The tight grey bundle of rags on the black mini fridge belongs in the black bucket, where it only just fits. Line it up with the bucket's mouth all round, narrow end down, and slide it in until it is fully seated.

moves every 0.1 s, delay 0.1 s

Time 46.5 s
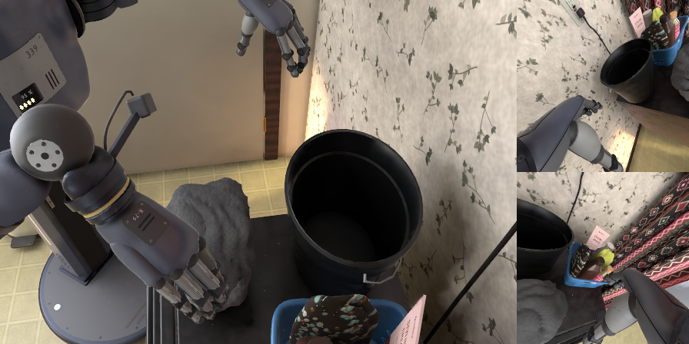C551 R478626314500600500587500450096t515488623i521606624m504606625r487607622l472604602e391615296 L506630422500600500413500549096t515512623i521394624m504394625r487393622l472396602e486618507

hold
Lt500501499i500498499
R500500500 Lt500508497i500491496m500495498r500498499
Lt499515492i500484491m500490494r500492495l499495497
Lt500520487i500479485m500482487r500485490l499489492
Lt500516487i500484488m500482486r500483488l498483485
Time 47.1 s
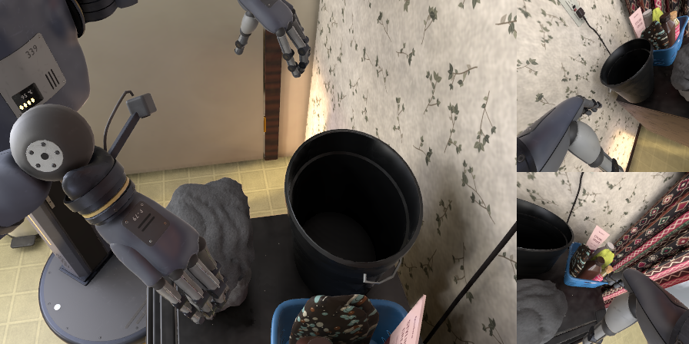C551 R478626314500600500587500450096t515488623i521606624m504606625r487607622l472604602e391615296 L506630422500600500413500549096t515520620i521388622m504389623r487390620l472395602e486618507

Li500490490
Lt500504495i500495494m500493494r500492494
Lm500497498r500494495l500496495
Li501500500m500500501r500498498l497496496
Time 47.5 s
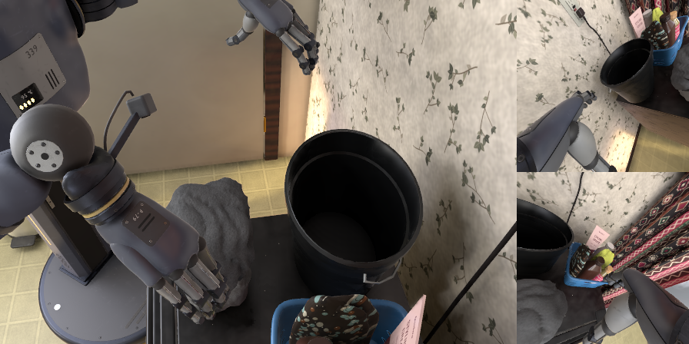C551 R478626314500600500587500450096t515488623i521606624m504606625r487607622l472604602e391615296 L506630422500600500413500549096t515536607i521371608m504371609r487373608l470379588e486618507

Li505494497m501505507r496499501l491497497
Li505493495r496499501l491498496
Li504492494m500503505r497498500
Li501494495m500499502r499496499l498498497
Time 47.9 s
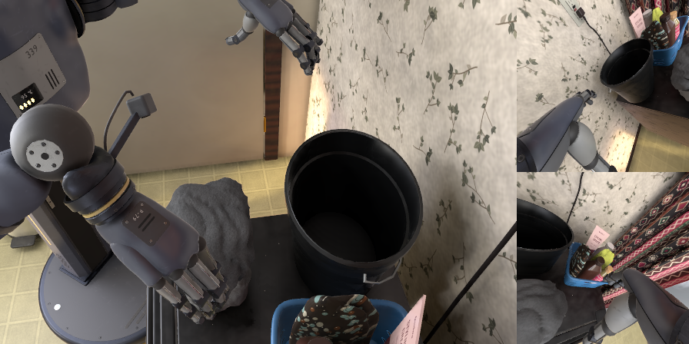C551 R478626314500600500587500450096t515488623i521606624m504606625r487607622l472604602e391615296 L506630422500600500413500549096t515536606i525366605m505374614r484370607l463377585e486618507

Lm500497501r500496498l499497496
Li500496497m500496500r500496498
Li501496497m500495499r500495497l500499498
Lm500495499
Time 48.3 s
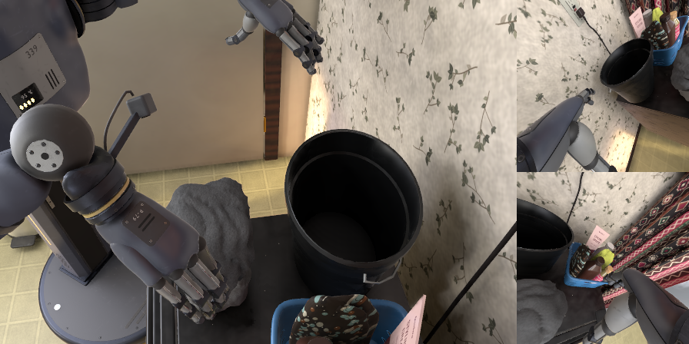C551 R478626314500600500587500450096t515488623i521606624m504606625r487607622l472604602e391615296 L506630422500600500413500549096t515536606i526359599m504371616r483365605l461375583e486618507

Li500499499m500495499r499496497
Lm500495498r499496497l499498497
Lm500495498
Lm500495498r500497497
Lm500495498r500497498
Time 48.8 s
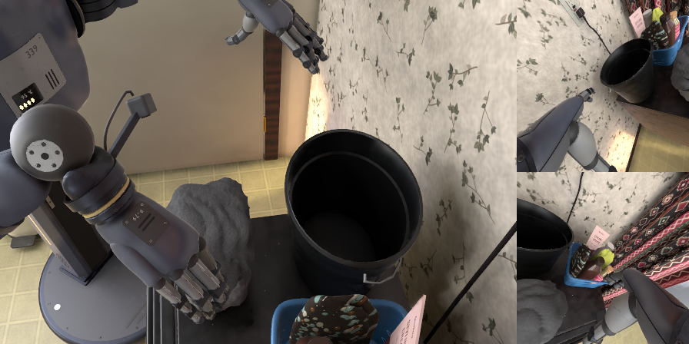C551 R478626314500600500587500450096t515488623i521606624m504606625r487607622l472604602e391615296 L506630422500600500413500549096t515536606i527356597m504362613r482358600l462376584e486618507

R497500495 L498499495500499500500m500495498
R492500487 L495499487499497500500m500495497
R486500476 L491499475498495500500m500495496
R480500465 L487498464497493501500m500496497r500499498
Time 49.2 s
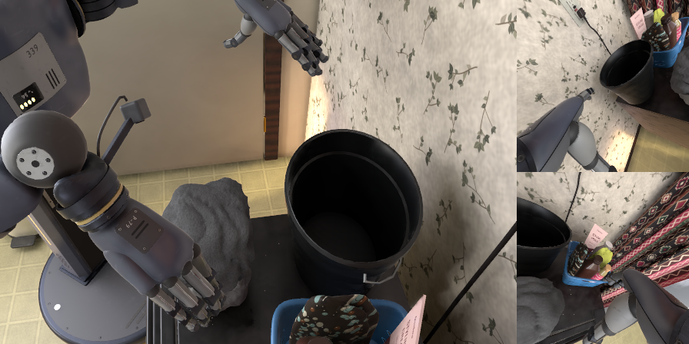C551 R476626310500600500587500450096t515488623i521606624m504606625r487607622l472604602e389615295 L505630419500600499412500547096t515536606i527356597m504355610r482355598l461376584e488618504

R476500458 L484498456497491501500e515491455
R474500455 L483498453497491501500r500498497e511480456
R474500456 L482498452497490501500r500496495e506469457
R476500460 L482497453496490501500e502468456
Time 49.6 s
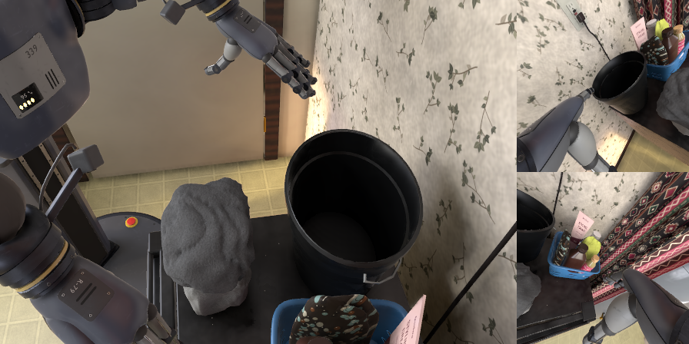C551 R465626292500600500587500450096t515488623i521606624m504606625r487607622l472604602e377616291 L498629400499600494406501535096t515536606i527356597m504351607r483356599l461376584e493613487

R481499468 L482497453496490500500r500497497e499471454
R487500477 L483498453496490501500r500501500e495472454
R493500486 L484498453496490501500r500502502e492478452
R497500495 L484498453496490501500r500502502e488478452
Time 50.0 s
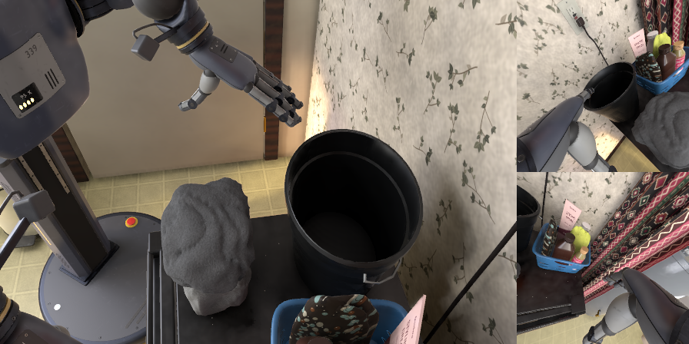C551 R458626280500600500587500450096t515488623i521606624m504606625r487607622l472604602e367617289 L491628379499599489402501520096t515536606i527356597m504352607r483354596l461376584e493600467

L483498453496490501500e485480452
L482497453496490500500e482484452
L483498455496491500500e479483456
L485498458496492500500e478486460
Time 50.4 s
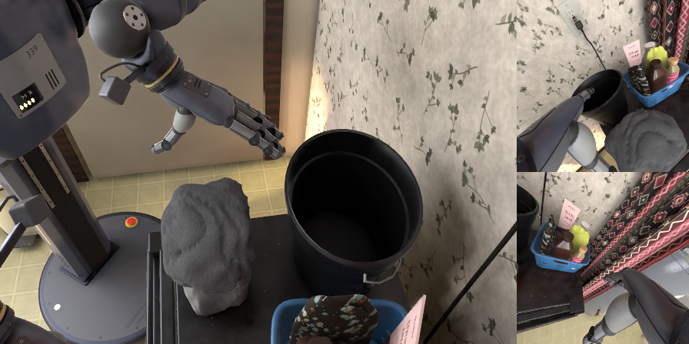C551 R458626279500600500587500450096t515488623i521606624m504606625r487607622l472604602e367618289 L483627358500599484400501505096t515536606i527356597m504352607r483355597l461375584e487591445

L488498467497493501500e482494467
L491499477498495501500e487500476
L496499487498497500500
hold
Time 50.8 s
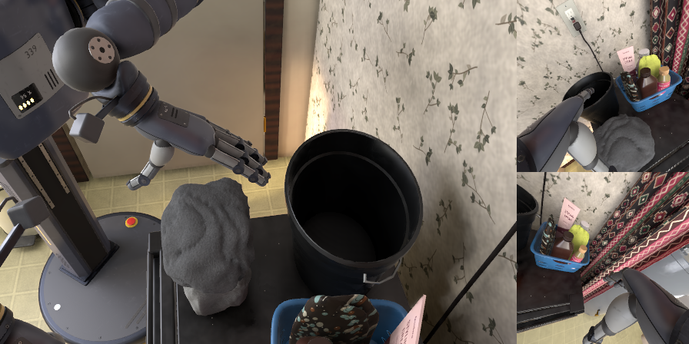C551 R457626279500600500587500450096t515488623i521606624m504606625r487607622l472604602e367617289 L478627345501598480400500496096t515536606i527356597m504352607r483355597l461375584e479588431

hold
hold
L500501500
L500508500
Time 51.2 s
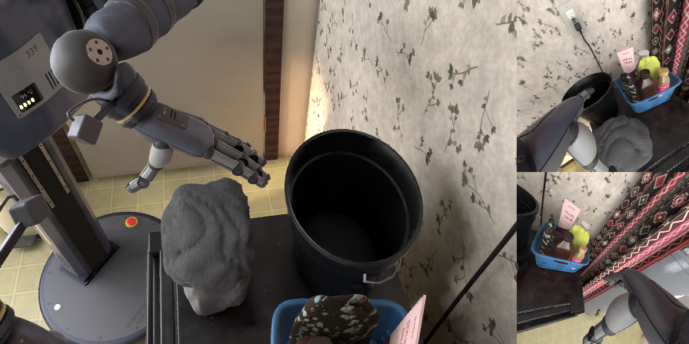C551 R458626279500600500587500450096t515488623i521606624m504606625r487607622l472604602e367617289 L479626344501598479400500495096t515536606i527356597m504352607r483355597l461375584e478588429

L500516500
L500524501
L500531501
L501536500e506516499
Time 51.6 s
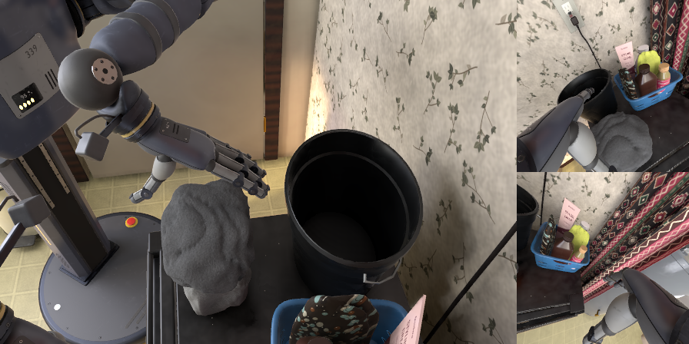C551 R458626279500600500587500450096t515488623i521606624m504606625r487607622l472604602e367617289 L478634344501598479400500496096t515536606i527356597m504352607r483355597l461375584e479591429

L501538500e505516499
L501537501e505518498
L501535501e505518499
L500530501e503514498
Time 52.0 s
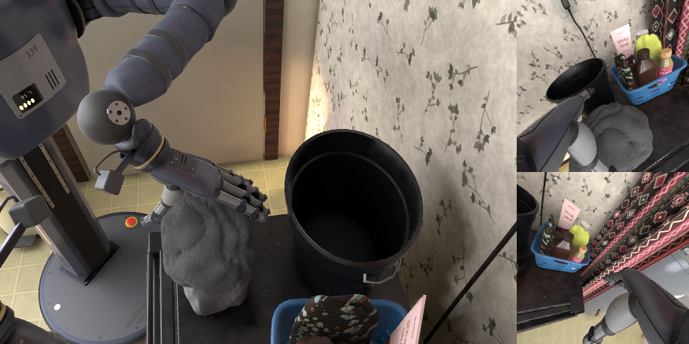C551 R458626279500600500587500450096t515488623i521606624m504606625r487607622l472604602e367618289 L479651344501598479400500496096t515536606i527356597m504352607r483355597l461375584e482599429

L500523501500499500500
L500516500
L500513500
L500509500
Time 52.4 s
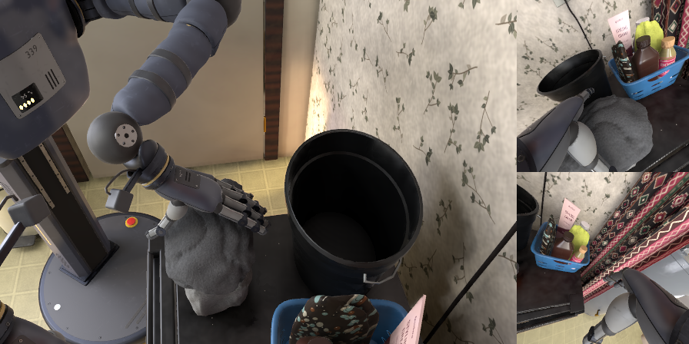C551 R457626279500600500587500450096t515488623i521606624m504606625r487607622l472604602e367618289 L479659344501598479400500495096t516537606i527356597m505350606r483355597l461375584e483604428

hold
hold
hold
Lt487491508i498508509m499511510r502512512l504507508
Lt488482513i497506507m499515512r503513512l506508509
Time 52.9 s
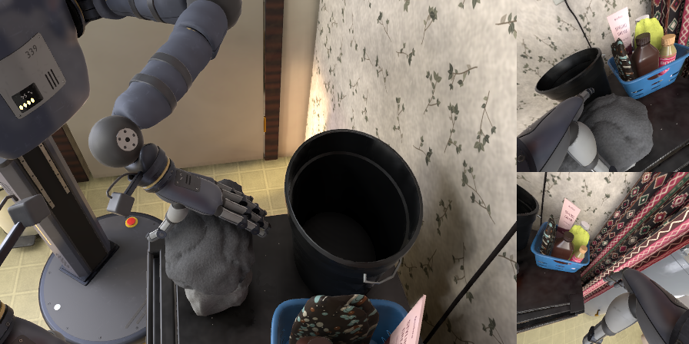C551 R457626279500600500587500450096t515488623i521606624m504606625r487607622l472604602e367618289 L479661344501598479400500495096t515537606i527357597m505350606r483355597l461376584e483605428

Lt488477514i497513512m499515512r503514512l505507508
Lt492476510i498514511m499516510r501515510l502512509
Lt496463511i499514510m499516509r500515510l501512509
Li499515509m499517508r500516509l501513508
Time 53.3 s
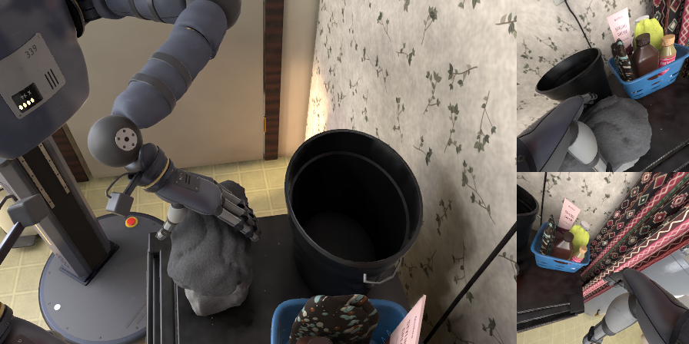C551 R457626279500600500587500450096t515488623i521606624m504606625r487607622l472604602e367618289 L479660344501598479400500495096t503521617i523370611m504368620r485372612l467389598e483605428

Lt499474507i499515508m500517507r501516508l503513507
Lt499480505i499516508m500518506r501516507l503513506
Lt499481504i499516507m500518505r501517506l503513506
Lt498483504i499516506m500517504r501517505l503514505
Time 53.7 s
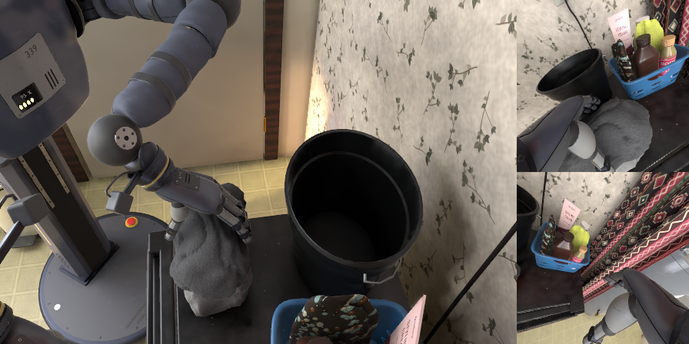C551 R457626279500600500587500450096t515488623i521606624m504606625r487607622l472604602e367618289 L479660344502598479400500495096t503510622i522383618m504384627r486386619l469400605e483604428

R501500499 Li499516505m500515503r500516504l503513504
Li499517505m500512502r500514503
Lt499479504i500517504m500510501r500512502
Lt499476504i500517503m500509500r500510501
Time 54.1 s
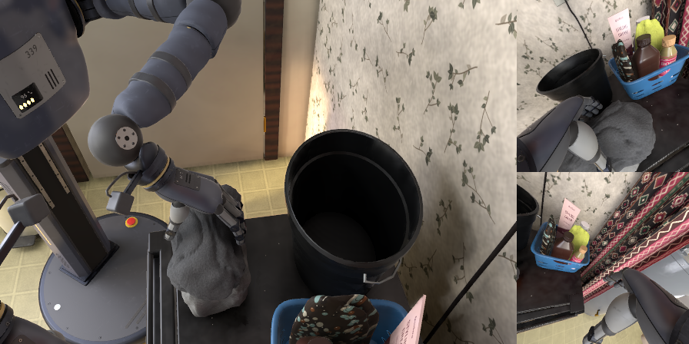C551 R457626279500600500587500450096t515488623i521606624m504606625r487607622l472604602e367618289 L479660345502598479400501494096t503512621i521396623m503395629r488397623l471410608e483604428

Lt500473504i500516503m500508500r500510501
Lt501472503i499515502m500508500r499510500
Lt515508498i499487497m501488492r499486496l502478489
Lt517520492i499475490m501480487r499476490l501469482
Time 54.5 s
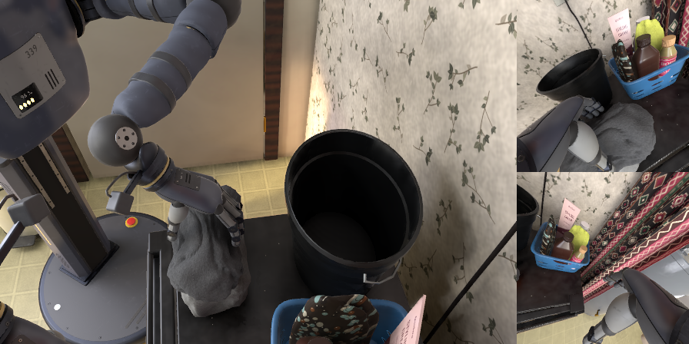C551 R457626279500600500587500450096t515488623i521606624m504606625r487607622l472604602e367618289 L479660344502598479400501495091t504507623i522401624m503400629r488401622l471412609e483604428

L500507500t515527483i499471483m501472478r499468479l501465472
L501511499t506524477i499476479m501476476r500479483l498482482
L501512500t498519478i499483482m500486487r500492492l498493492
L500512500t498516480i500498497m500497500
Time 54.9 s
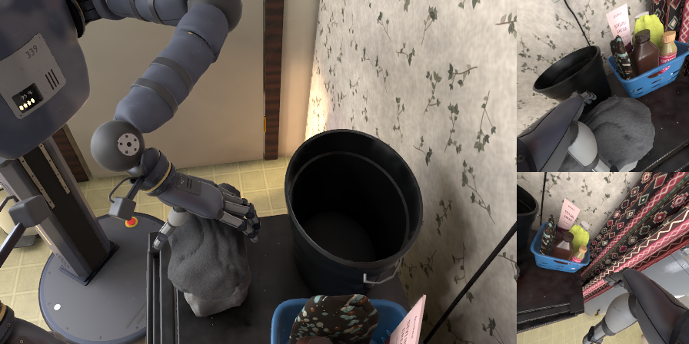C551 R458626279500600500587500450096t515488623i521606624m504606625r487607622l472604602e367618289 L479663344501598479400500495096t519534610i520366604m504368603r487367603l470376585e483606427

L500509500t498509485i501506505m500503506
L500505500i501507507
Lt502507488
Lt504507488
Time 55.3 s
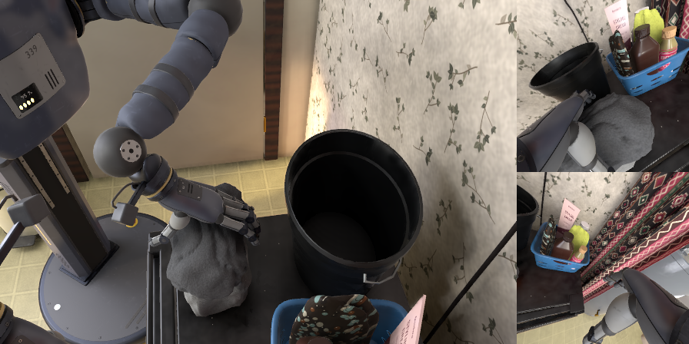C551 R457626279500600500587500450096t515488623i521606624m504606625r487607622l472604602e367618289 L479666344501598479400500495096t512537604i521369606m504369607r487369604l469375583e483608427

Lt506507489i500501501
Lt494499502i502505506m500505507r499505506l496508509
Lt487481513m499507507r499510508l498508510
Lt485478514i501515508m499512506r498515508
Lt485476512i500515508m499514506r499516507l500512510
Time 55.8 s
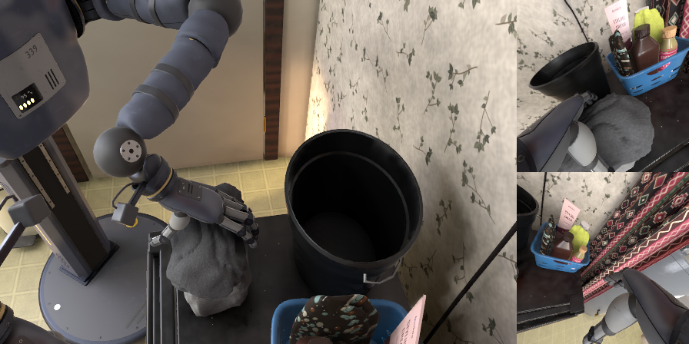C551 R457626279500600500587500450096t515488623i521606624m504606625r487607622l472604602e367618289 L479666344501598479400500495096t507535607i523373611m504373613r486374609l466380590e483608427

Lt494465511i499516507m500513505r500516506l500512510
Lt498457510i499514505m500512505r501516505l501512509
Lt502459508i499515504m500512504r501516504l503513507
Lt501468506i500514505m500512504r501515503l503513507
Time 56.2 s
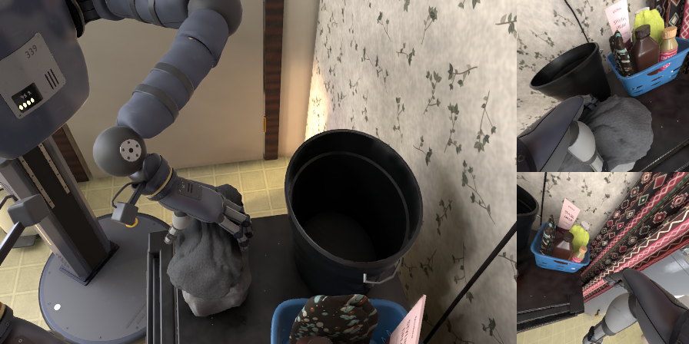C551 R457626279500600500587500450096t515488623i521606624m504606625r487607622l472604602e367618289 L479666344501598479400500494096t497511620i522388618m503388619r486390616l467393601e483608427

Lt500474504i500512504m500512503r501514503l503513506
Li500513504m500512503r500514503l503511504
Lt499471503i500514503m500513502r500514503l502507503
Lt500469503i500514503m500513502r500514502l502508502
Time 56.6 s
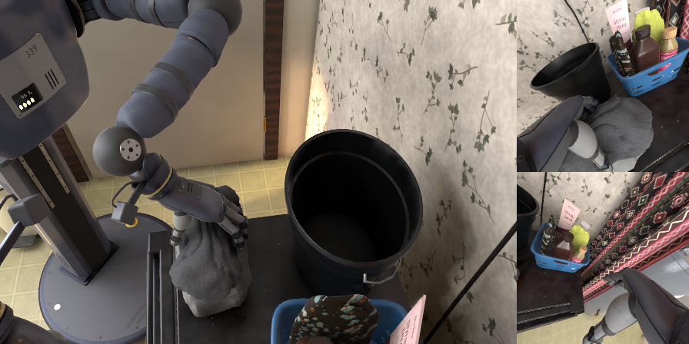C551 R457626279500600500587500450096t515488623i521606624m504606625r487607622l472604602e367618289 L479665344501598479400500494094t499506622i522396621m503398623r487398619l469404607e483608427

Lt500467503i499514503m501513502r501514502
Lt500467502i499514502m501513501r501514502l501505501
Li500514502m500514501r501514501l502508502
Li500515502m500512500l502509502
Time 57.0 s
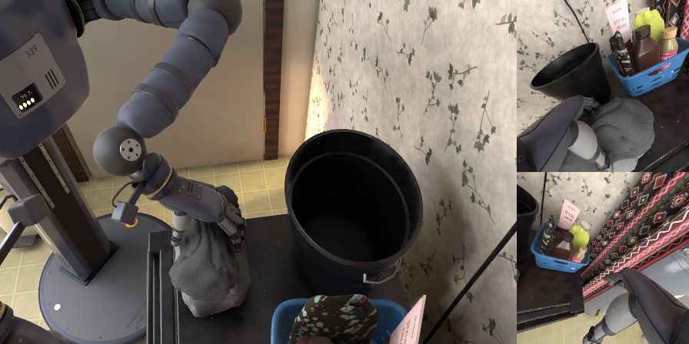C551 R457626279500600500587500450096t515488623i521606624m504606625r487607622l472604602e367618289 L479665344501598479400500494086t500505623i521402624m504405625r487404621l470408607e483608427

L500502500t500466502
L500497500l502507501
L501489500
L501479500e499487503
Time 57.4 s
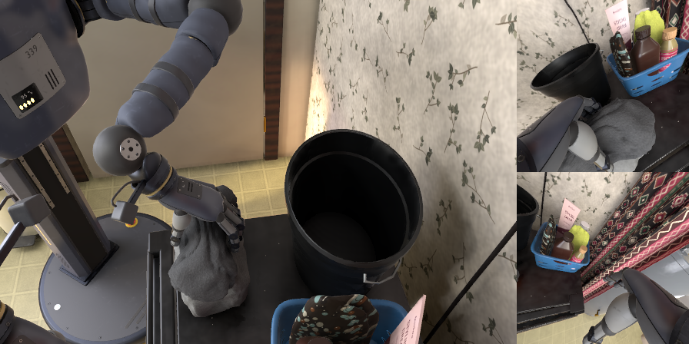C551 R458626279500600500587500450096t515488623i521606624m504606625r487607622l472604602e367618289 L479665344501598479400500494083t501505623i521405624m504408626r488407621l471411608e483607427

L502469500e498481504
L502459501e497478505
L501452501e496477505
L501448501e494475504
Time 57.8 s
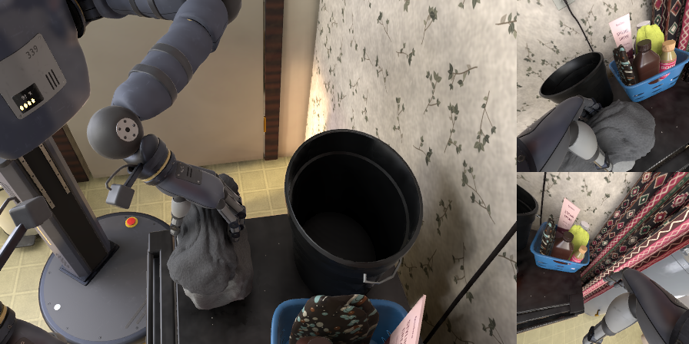C551 R458626279500600500587500450096t515488623i521606624m504606625r487607622l472604602e367618289 L480653344501598479400500495081t500503623i521407625m504408626r488408621l471412608e482601429

L502447501e493474504
L502448501e492475504
L502448501e490476503
L502448501e489477502
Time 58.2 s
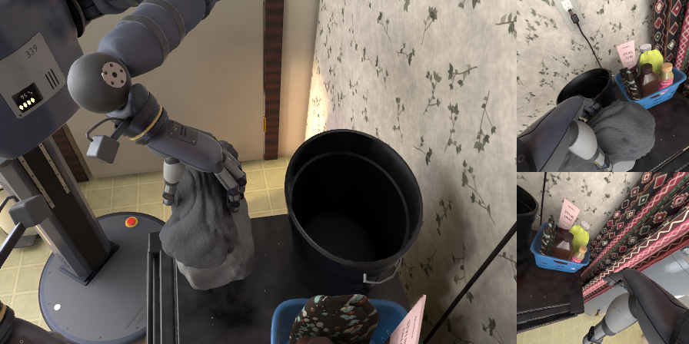C551 R458626279500600500587500450096t515488623i521606624m504606625r487607622l472604602e367617289 L481632344501598479400500495081t500503623i521407625m504408626r488408621l471412608e480590430

L502448501e488478501
L503448502e486476501
L506450502e482471503
L515454504e484475505
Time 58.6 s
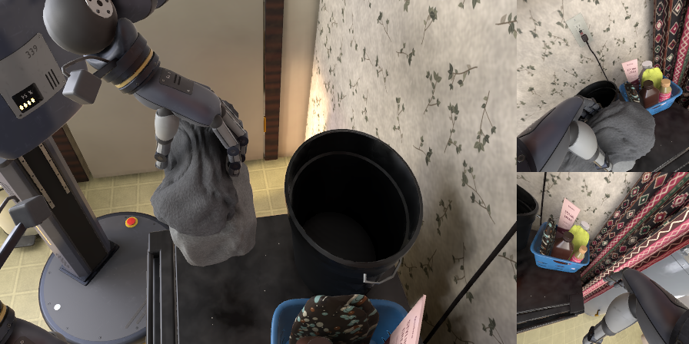C551 R458626279500600500587500450096t515488623i521606624m504606625r487607622l472604602e367617289 L482610345501598479400500495080t500503623i521407625m504408626r488408621l471412608e474580431

L527461507e491485505
L539475509e500496506
L547487510e506502507
L550495511e508506506
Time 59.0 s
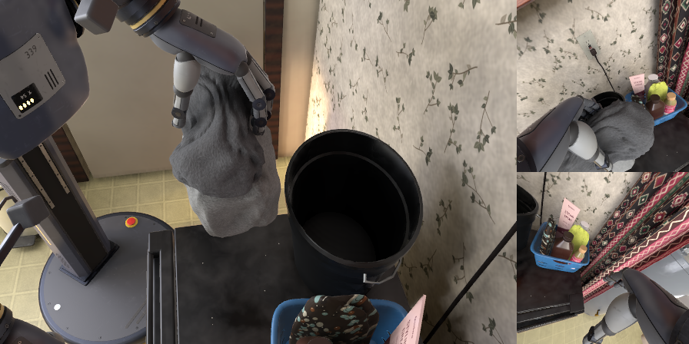C551 R457626279500600500587500450096t515488623i521606624m504606625r487607622l472604602e367617289 L493594347501598479400500495080t500503623i522407625m504408626r488408621l471412608e470573432

L549498511e508507505
L548499511e506508502
L547498511
L546498510
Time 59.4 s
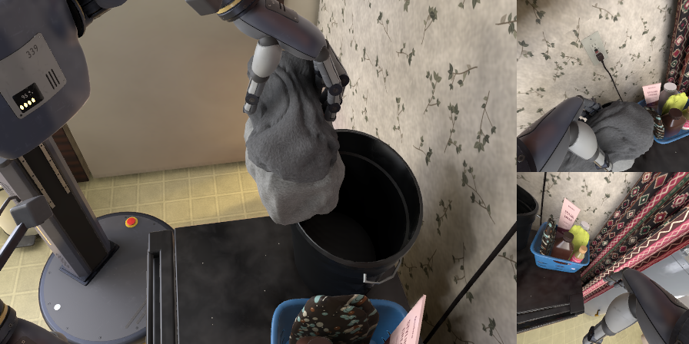C551 R458626279500600500587500450096t515488623i521606624m504606625r487607622l472604602e367617289 L514593351500598479400499495080t500503623i522407625m504408626r488408621l471412608e474576434

L543498509
L537499508
L529498507
L520498505
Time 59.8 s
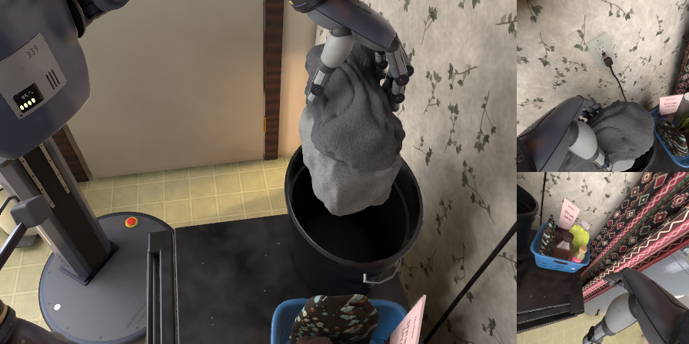C551 R458626279500600500587500450096t515488623i521606624m504606625r487607622l472604602e367618289 L533594355500598479400499495080t500503624i522407625m504408626r488408621l471412608e473580429

L513498503
L506497502
L501497501
hold
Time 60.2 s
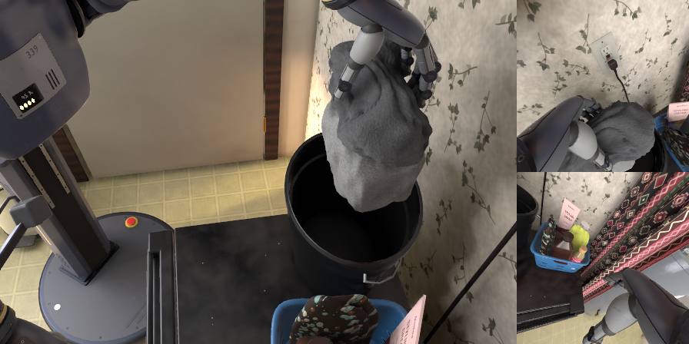C551 R458626279500600500587500450096t515488623i521606624m504606625r487607622l472604602e367618289 L540594357500598479400499495080t500503624i522407625m504408626r488408621l471412608e469582422

hold
hold
hold
hold
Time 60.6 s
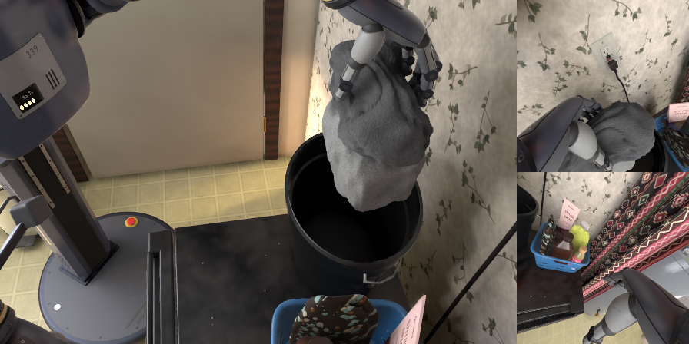C551 R458626279500600500587500450096t515488623i521606624m504606625r487607622l472604602e367618289 L540593357501598479400500495080t500503624i522407625m504408626r488408621l471412608e469582422

hold
hold
L497506501
L495515501
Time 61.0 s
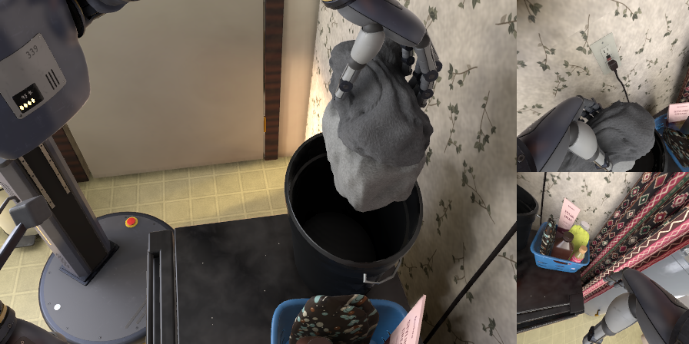C551 R458626279500600500587500450096t515488623i521606624m504606625r487607622l472604602e367618289 L540594357501598479400500495080t500503624i522407625m504408626r488408621l471412608e469582422

L496526503
L497532503
L498535501
L498536500
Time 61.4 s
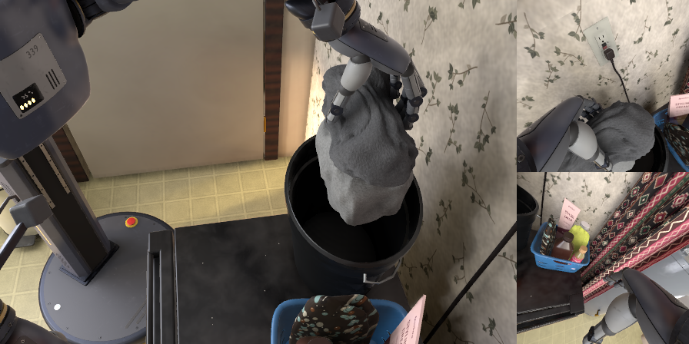C551 R458626279500600500587500450096t515488623i521606624m504606625r487607622l472604602e367618289 L539606357501598479400500495080t500503624i522407625m504408626r488408621l471412608e479586434

L498537500
L499537501e511514513
L500536501
L499536501
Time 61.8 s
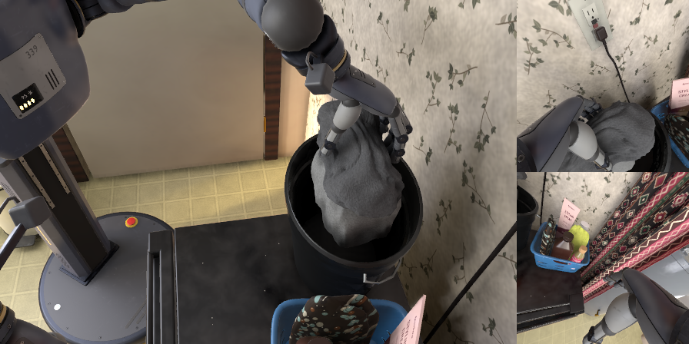C551 R458626279500600500587500450096t515488623i521606624m504606625r487607622l472604602e367617289 L539623357501598479400500495080t500502624i522407625m504408626r488408621l471412608e485593440

L499536501
L499536501
L499536500
L499536501e504513504
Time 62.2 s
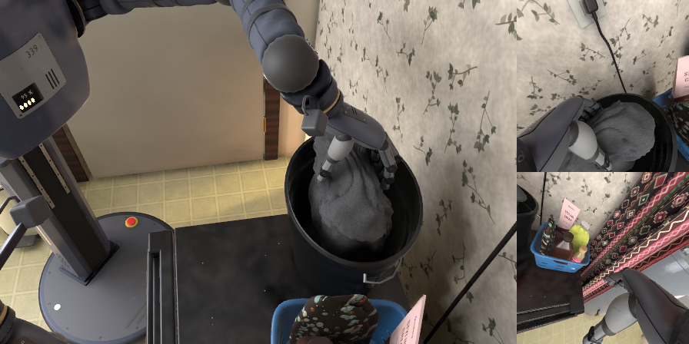C551 R458626279500600500587500450096t515488623i521606624m504606625r487607622l472604602e367617289 L539640357501598479400500495080t500502624i522407625m504408626r488408621l471412608e489601443

L499536501
L499533501
L499527500
L499520500
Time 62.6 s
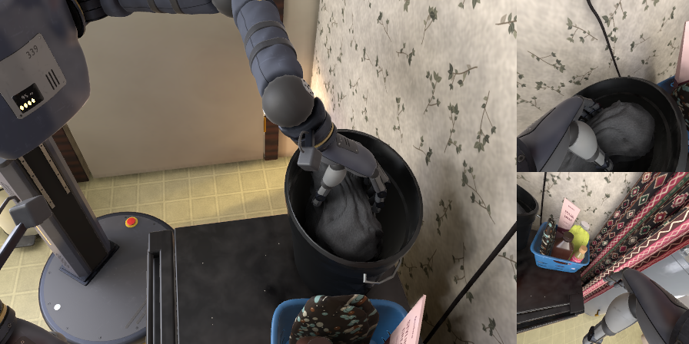C551 R458626279500600500587500450096t515488623i521606624m504606625r487607622l472604602e367618289 L539655357501598479400500495080t500502624i522407625m504408626r488408621l471412608e491608444

L499515501
L499512501
L499512501
L499512501500500500500
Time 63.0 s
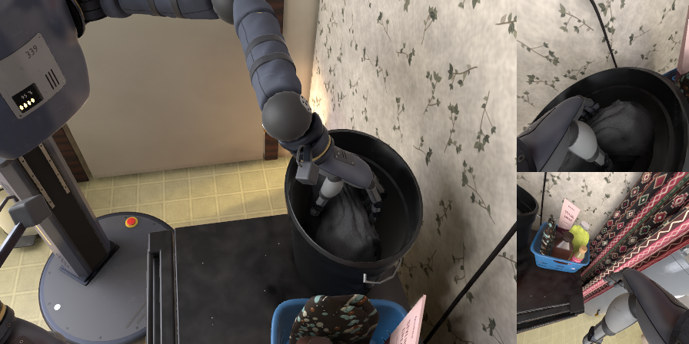C551 R458626279500600500587500450096t515488623i521606624m504606625r487607622l472604602e367618289 L539662357501598479400500495080t500503624i522407625m504408626r488408621l471412608e491612444

L500510500
L500507500
hold
hold
Lt511493503i499494501m500490500r500491500l501491498
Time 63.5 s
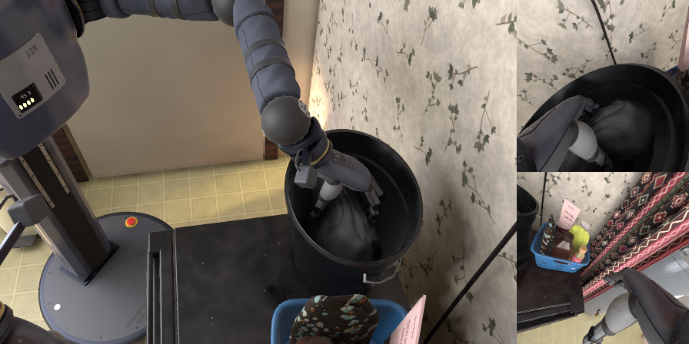C551 R457626279500600500587500450096t515488623i521606624m504606625r487607622l472604602e367618289 L539663357502598479400501495080t500503623i522407625m504409626r488408621l472412608e492613444

Lt520514498i499485498m501479497r499479498l501481492
Lt520520493i499478493m501475493r499475494l502479488
Lt514516493i499484493m501482493r500481493l502484489
Lt507508494i499490495m500494497r500496498l501488490
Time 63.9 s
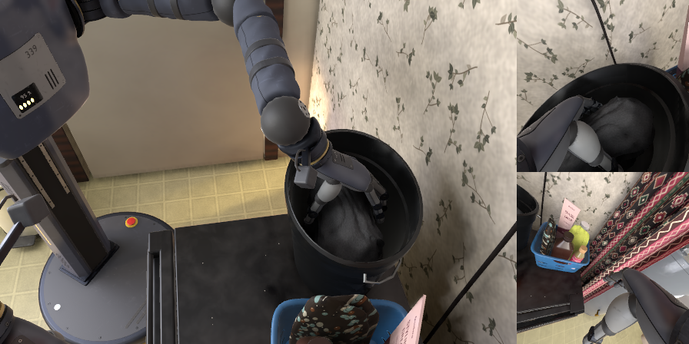C551 R457626279500600500587500450096t515488623i521606624m504606625r487607622l472604602e367618289 L539664357502598479400501495096t517519621i521388622m504388623r487388619l473395602e492613445

Li500497498m500504501r500504501l498493494
Lt495494502i500513506m500507502r500513506l499507505
Lt492484507i500520509m500507502r500511505l499509507
Lt494473509i500523509m500508502
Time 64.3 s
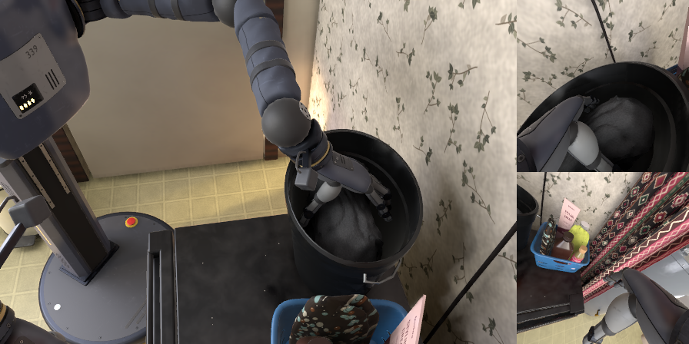C551 R458626279500600500587500450096t515488623i521606624m504606625r487607622l472604602e367618289 L539664357501598479400500495096t523526615i521381618m504385621r487386618l473389597e492613445

Lt497466508i499522506m500509502
L500500500t499475505i499516504m500506501
L500494500t499483502i499513503m500503501r500504500l500503502
L500486500t499492502i500510503m500501502r500506500l500504502
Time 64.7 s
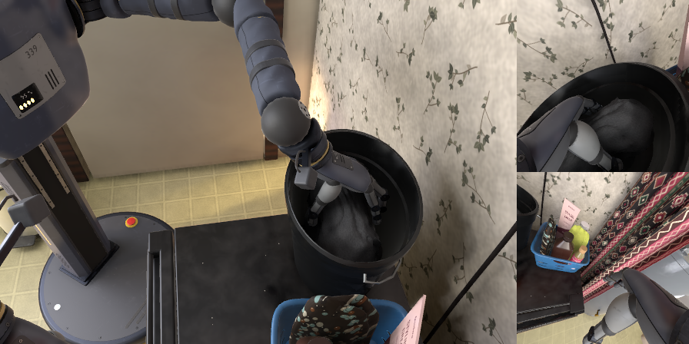C551 R457626279500600500587500450096t515488623i521606624m504606625r487607622l472604602e367618289 L538664357501598479400500495096t517507623i521397625m505395623r487393621l472395602e492613445

L501474500t499494502i500510502m500503503r500508500l500506503e498485499
L500463500t499496502i500508502m500502502r500507501e497480498
L499455500t500497501i500505501m500500501e496479499
L499453501t500497501e495478498
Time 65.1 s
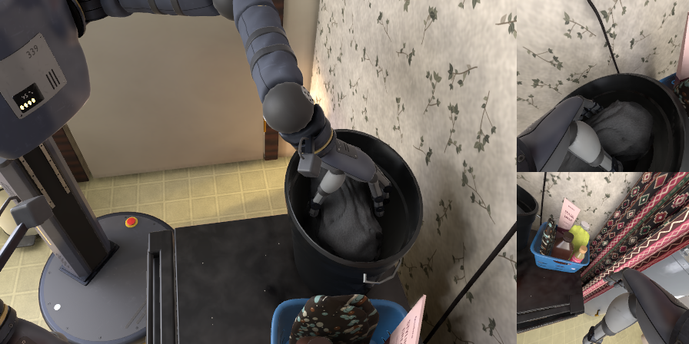C551 R458626279500600500587500450096t515488623i521606624m504606625r487607622l472604602e367617289 L539655357501598479400500495096t515511623i521400626m505397626r487399621l472401605e491608444

L498451501t500497501i500503500r500503500e494477497
L494453501t500497501i500503500e493478497
L484458500t500493502i500506500m499503499r500507500l501504502e494481498
L475466499e494482501
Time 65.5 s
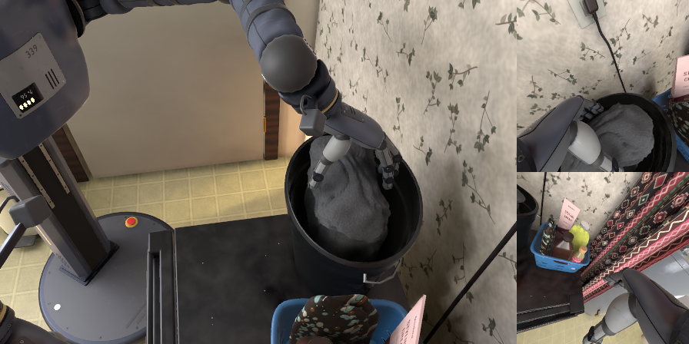C551 R458626279500600500587500450096t515488623i521606624m504606625r487607622l472604602e367617289 L538635357501598479400500495096t515513622i521401625m505396626r487401621l472402605e489599443

L469478498t500503499i500489497m500494498r500488499l500491495e495484503
L469485498t500510496i500482495m500488497r500481496l500488493
L475490499m500490497r500484496
L483494500t500506497l499493495
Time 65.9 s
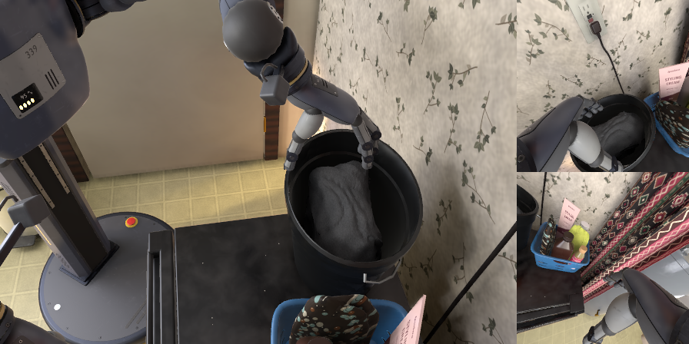C551 R457626279500600500587500450096t515488623i521606624m504606625r487607622l472604602e367618289 L526624356502598479400501495096t515513622i521394623m504392624r487393620l472396602e486592444

L492497500
L498499500
hold
hold
